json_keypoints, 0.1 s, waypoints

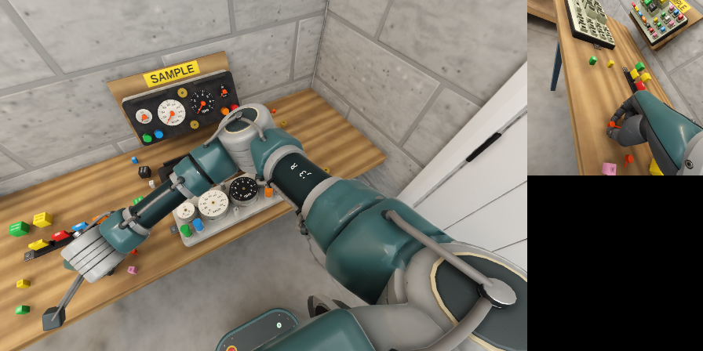R 398 255 15, 1 -1 -100, 65 76 0, 1, tips 15 36 125, 15 61 125, 7 44 74, -10 40 66, -21 39 59. Base. Camera 119 -31 599, 51 -25 -82, -43 -90 0
{"arm": {"points": [397.5, 256.2, 135.2, 391.5, 247.5, 15.2, 405.1, 263.3, 15.2], "thumb": [14.8, 36.4, 124.6], "index": [15.5, 60.6, 125.4], "middle": [6.6, 43.8, 74.2], "ring": [-10.0, 40.1, 66.1], "little": [-21.5, 39.0, 59.3]}, "base": [0.0, 0.0, 0.000]}

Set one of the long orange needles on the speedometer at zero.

{"arm": {"points": [402.5, 243.2, 165.2, 397.7, 233.3, 45.3, 408.4, 250.9, 45.1], "thumb": [15.8, 42.3, 122.7], "index": [16.5, 56.4, 124.2], "middle": [6.7, 43.9, 68.6], "ring": [-9.9, 41.0, 61.1], "little": [-20.6, 39.5, 55.8]}, "base": [0.3, 0.6, 0.000]}
